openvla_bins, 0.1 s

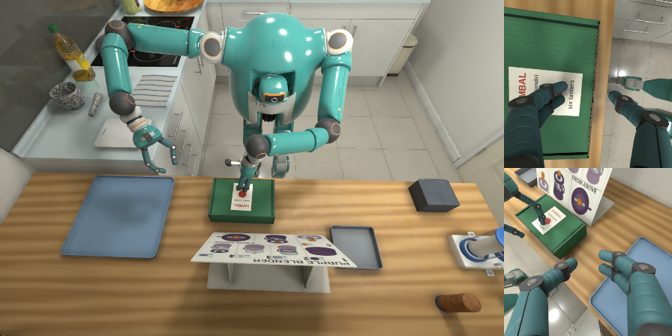R -294 -10 795, 46 81 37, -73 58 -35, 30, tips 0 -24 145, 12 23 147, -12 23 146. L -40 39 896, -24 44 86, 2 -89 46, 63, tips 0 39 145, 12 -38 147, -12 -43 147. Base. Camera 882, -1 -53 -85

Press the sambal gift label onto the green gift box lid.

128 128 128 128 128 128 60 128 128 128 128 128 128 128 128 128 128 128 131 128 128 128 122 128 128 128 128 128 128 128 128 128 128 128 128
